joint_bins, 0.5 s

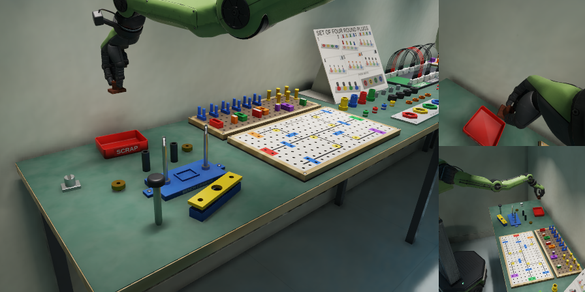R joints 57 21 37 -60 19, 719 -427 949, 0 0 -100, 83 -55 0, 14, tips 15 32 124, 24 61 126, 6 60 125, -10 43 56. Torso joints 748. Base. Camera 208 303 1174, 28 -86 -42, -95 -32 2

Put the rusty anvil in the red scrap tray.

128 128 126 130 128 1 128 128 128 128 127 127 128 128 128 128 128 128 103 128 128 128
